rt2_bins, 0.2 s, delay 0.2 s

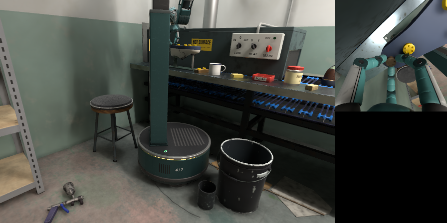R 44 508 885, 0 -1 -100, -46 -89 1, 25, tips 0 -21 152, 18 10 152, -18 10 153. Base. Camera -197 -1219 910, 11 93 -35, 99 -11 3

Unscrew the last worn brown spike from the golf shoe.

0 128 128 129 128 128 43 206 128 127 128 129 128 128 128 128 128 128 128 128
